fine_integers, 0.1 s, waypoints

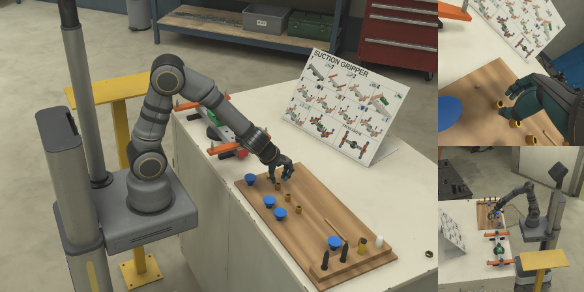R 453 -96 956, 0 0 -100, 100 5 0, 26, tips 12 20 105, 20 59 105, 5 58 105. Base. Camera -215 -1050 1885, 35 74 -57, 90 -43 1
45342,-9600,95608,-21627,-22786,1,2555,1235,2035,10474,1962,5871,10549,543,5829,10514,0,0,0

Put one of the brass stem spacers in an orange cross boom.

45319,-9617,95432,-21662,-22775,34,2585,1248,2011,10477,1961,5891,10553,541,5830,10501,73,-41,-1
